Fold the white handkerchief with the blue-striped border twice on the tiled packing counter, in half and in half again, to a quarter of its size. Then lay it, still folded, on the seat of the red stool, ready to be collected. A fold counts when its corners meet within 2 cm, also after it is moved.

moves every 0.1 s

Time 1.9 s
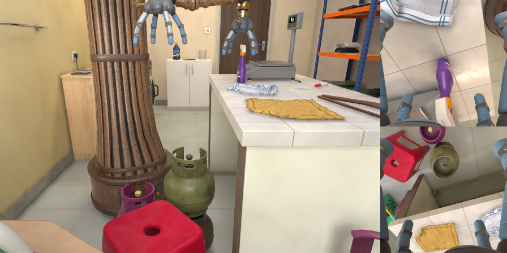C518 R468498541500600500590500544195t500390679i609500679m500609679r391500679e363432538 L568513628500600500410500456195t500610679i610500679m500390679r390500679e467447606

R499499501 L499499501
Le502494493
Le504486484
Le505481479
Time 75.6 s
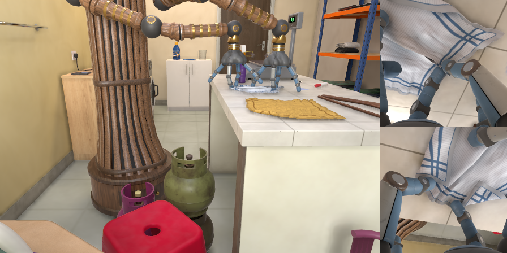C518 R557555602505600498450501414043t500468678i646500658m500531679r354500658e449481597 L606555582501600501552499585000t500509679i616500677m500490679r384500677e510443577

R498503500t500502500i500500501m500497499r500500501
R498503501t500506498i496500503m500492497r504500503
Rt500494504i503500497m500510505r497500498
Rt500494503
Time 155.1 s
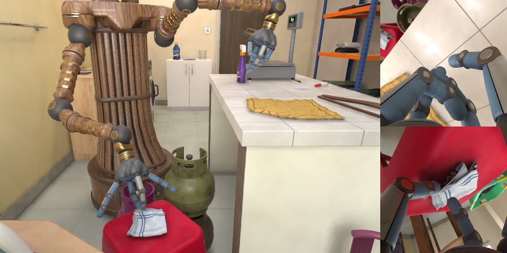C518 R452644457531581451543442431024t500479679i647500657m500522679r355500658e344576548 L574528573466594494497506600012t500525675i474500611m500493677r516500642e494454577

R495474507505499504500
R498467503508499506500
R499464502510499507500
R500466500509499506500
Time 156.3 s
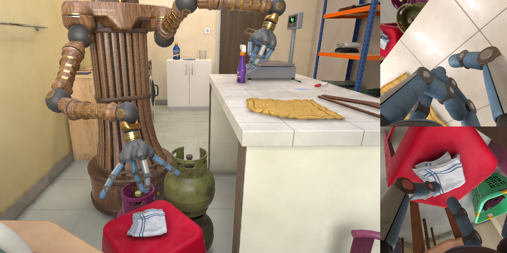C518 R456626457522591466551459424022t500479679i646500657m500521679r354500657e351561534 L574528573466594494497506600012t500525675i474500611m500493677r516500642e494454577

R536511492e539490496
R536516492498499499500e540491498
R532520492498499498500e538491500
R524524493
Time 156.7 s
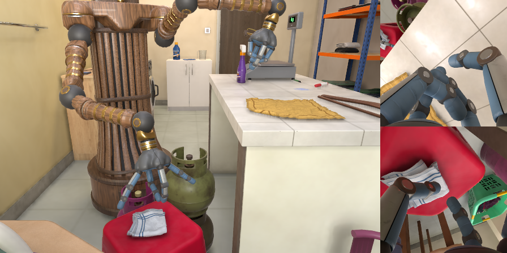C518 R473635453524591465551458425022t500479678i646500657m500521679r354500657e367557533 L574528573466594494497506600012t500525675i474500611m500493677r516500642e494454577

R515525495
R507520497
R502514498
R499511499499500499500
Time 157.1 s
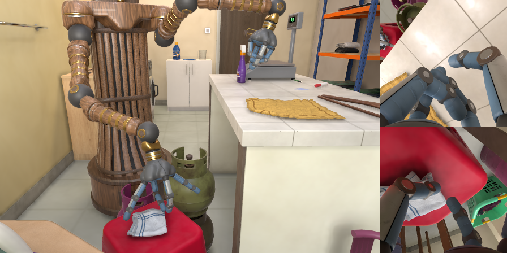C518 R477644451524590464551457425022t500479678i646500657m500521679r354500657e376556535 L574528573466594494497506600012t500525675i474500611m500493677r516500642e494454577

R499511501
R499511501 L499499500
R499509502
R496505505
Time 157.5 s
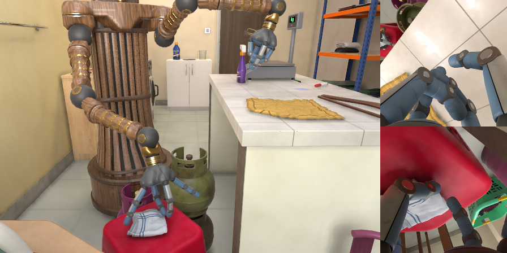C518 R476648452524590464551457426021t500480678i646500657m500521679r354500657e378557536 L574528573466594494497506600012t500525675i474500611m500493677r516500642e494454577

R494501509t500499501
R493500509
R494499508
R496500505t500497501
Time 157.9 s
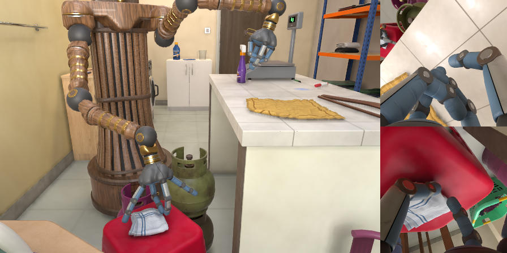C518 R474648455524590464551456426020t500481678i646500657m500521679r354500657e373561537 L574528573466594494497506600012t500525675i474500611m500493677r516500642e494454577

Rt500497501
R499499501t500496502
R499499501
R499498501t500496502
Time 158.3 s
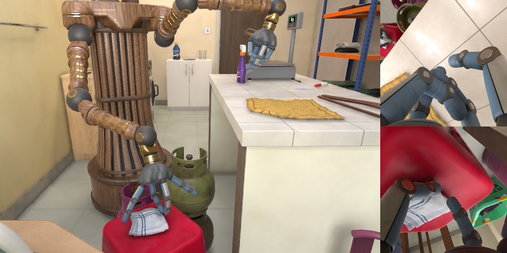C518 R474648455524590464551456426021t500481678i646500657m500521679r354500657e372561538 L574528573466594494497506600012t500525675i474500611m500493677r516500642e494454577

R499492500t500496502
R499484500t500496502e497494494
R498478500t500499500
R496477501t500502499
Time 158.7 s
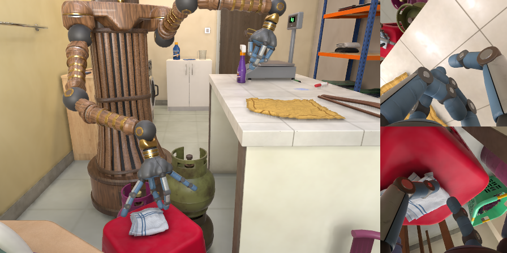C518 R474641455524590464551456426024t500477680i646500657m500521679r354500657e369560536 L574528573466594494497506600012t500525675i474500611m500493677r516500642e494455577

R489476503
R479475505
R470479507
R464485508
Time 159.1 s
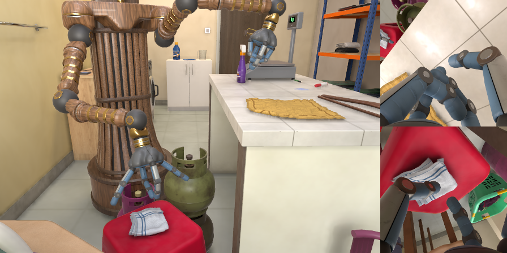C518 R463632457525590464551456426023t500479679i646500657m500521679r354500657e358562536 L574528573466594494497506600012t500525675i474500611m500493677r516500642e494455577

R462490508e465509506
R463493508e467508507
R469496507e474507508
R476499506
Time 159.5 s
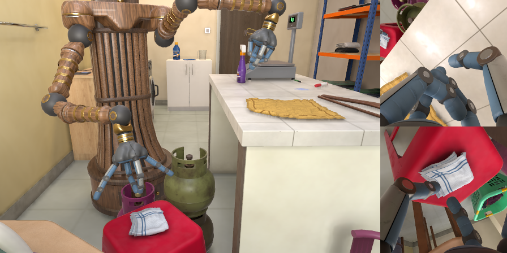C518 R450629460525590464551456426023t500479679i646500657m500521679r354500657e343567539 L574528573466594494497506600012t500525675i474500611m500493677r516500642e494455577

R487500503
hold
hold
hold
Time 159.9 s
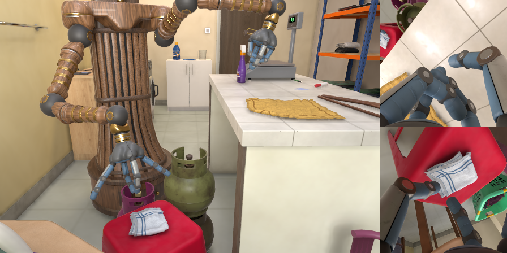C518 R447629461525590464551456426023t500479679i646500657m500521679r354500657e340568540 L574528573466594494497506600012t500525675i474500611m500493677r516500642e494455577

R499499501
R499498501 L499498501
Re501503497 Le502505501
Re501507496 Le502507502
Re501509495 Le502509503
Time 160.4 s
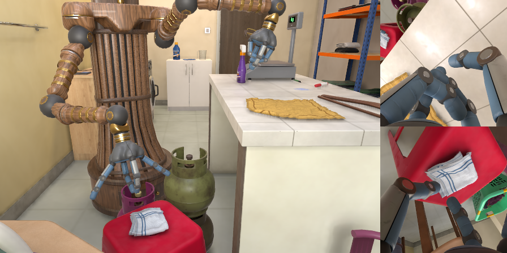C518 R447629461524590464551457426023t500479679i646500657m500521679r354500657e340569540 L574528573466594494497505600012t500525675i474500611m500493677r516500642e494456577

Re500510494 Le502510503
Re500512494 Le502512503
Re501512494 Le502513503
Re501512494 L500498501e502513503
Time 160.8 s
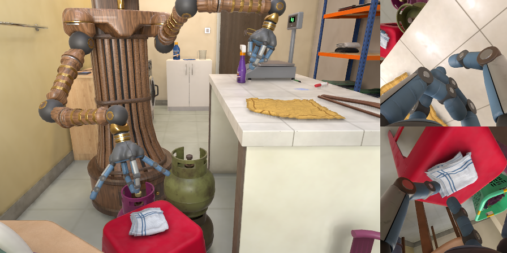C518 R447629461525590464551456426023t500479679i646500657m500521679r354500657e339575538 L574528573466594494497505600012t500525675i474500611m500493677r516500642e494460579

Re501512494 Le503513504
Re501511494 Le503512504
Re502509495 L499500501e503511503
R500500500e502507496 Le502509502
